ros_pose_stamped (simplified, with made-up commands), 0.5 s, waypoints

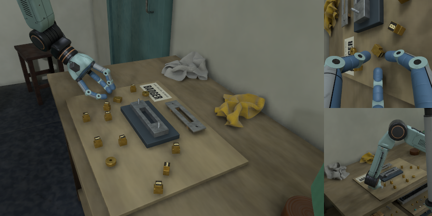R 370 328 47, 66 -40 -64, -54 35 -77, 29, tips 0 -23 146, 19 11 147, -20 11 147. Base. Camera 298 -417 449, 29 79 -53, 95 -31 5
pose: {position: {x: 0.3702, y: 0.3276, z: 0.0469}, orientation: {x: -0.436, y: 0.793, z: -0.368, w: 0.210}}
gripper: {position: 0.0290}
thumb: {thumb_x: 0.0000, thumb_y: -0.0228, thumb_z: 0.1465}
index: {index_x: 0.0192, index_y: 0.0110, index_z: 0.1465}
middle: {middle_x: -0.0196, middle_y: 0.0113, middle_z: 0.1466}
base: {forward: 0.0000, left: 0.0000, turn_left: 0.000}

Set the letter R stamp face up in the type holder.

pose: {position: {x: 0.3916, y: 0.3134, z: 0.0277}, orientation: {x: -0.423, y: 0.803, z: -0.369, w: 0.200}}
thumb: {thumb_x: 0.0000, thumb_y: -0.0231, thumb_z: 0.1470}
index: {index_x: 0.0193, index_y: 0.0114, index_z: 0.1464}
middle: {middle_x: -0.0196, middle_y: 0.0111, middle_z: 0.1469}
base: {forward: -0.0001, left: -0.0002, turn_left: 0.000}
